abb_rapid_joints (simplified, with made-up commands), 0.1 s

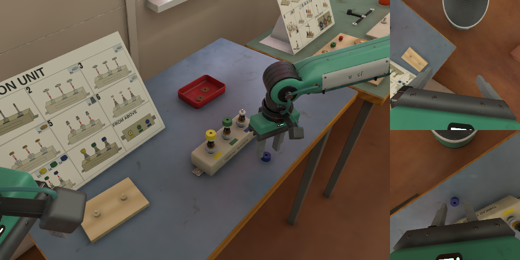R joints 66 114 -79 131 -90 75 -111, 291 -534 43, 1 0 -100, 78 63 1, 41. L joints 115 12 -88 85 -66 99 -104, 537 -40 307, 0 0 -100, 0 100 0, 110. Torso joints 571. Base. Camera 326 34 636, 20 -70 -69, -97 -24 -3
T_ROB_R: MoveAbsJ [66.3,114.1,-78.6,131.2,-90.3,75.3,-110.8], v10, fine, tool0;
T_ROB_R: g_MoveTo 40.5;
T_ROB_L: MoveAbsJ [115.5,11.7,-88.1,85.2,-65.5,98.7,-104.2], v10, fine, tool0;
T_ROB_L: g_MoveTo 110.0;
Set_torso [571.1];
Set_base [0.0,0.0,0.0];

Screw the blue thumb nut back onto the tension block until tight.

T_ROB_R: MoveAbsJ [65.9,113.9,-79.4,131.1,-91.0,74.3,-110.7], v40, fine, tool0;
